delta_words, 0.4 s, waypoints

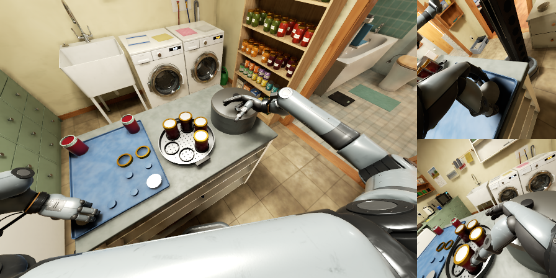R 104 440 485, -86 42 -29, -32 0 95, 96, tips 17 -13 122, 29 106 123, 6 107 125, -13 40 67. L -485 615 78, 1 100 -1, -100 1 3, 60, tips 18 -8 124, 27 -85 125, 6 -86 125, -13 -40 67. Camera 643, 0 81 59, 100 0 0

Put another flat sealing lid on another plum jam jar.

R right 0t500501500i500500500m500500500r500500500 L left 46 up 42 away 74 ccw 19 close 15t501497500i500502500m500503500r500500500
